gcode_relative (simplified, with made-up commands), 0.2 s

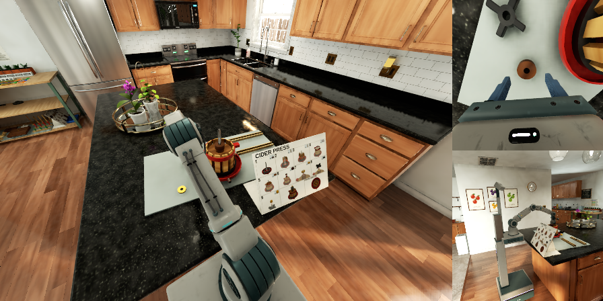R 720 -42 95, 0 -2 -100, -89 -45 0, 74. Base. Head -31 41. Camera -3 106 718, 65 -39 -66, -51 -86 0

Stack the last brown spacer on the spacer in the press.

G91 G1 X1.3 Y1.3 Z-15.7 A0.4 B0.2 C-0.1 S73.7
